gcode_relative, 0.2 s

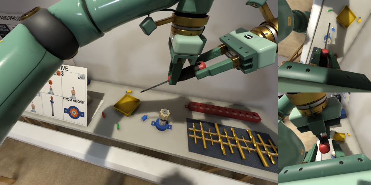R 420 -114 371, -1 82 -57, 100 2 1, 48. L 418 -54 338, 2 2 -100, 100 1 2, 26. Base. Camera 146 10 524, 72 9 -69, 12 -99 0

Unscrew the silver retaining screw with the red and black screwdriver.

T1 G91 G1 X0.5 Y19.9 Z-13.9
T2 G91 G1 X0.0 Y0.0 Z0.0 A0.0 B0.0 C0.0 S0.3
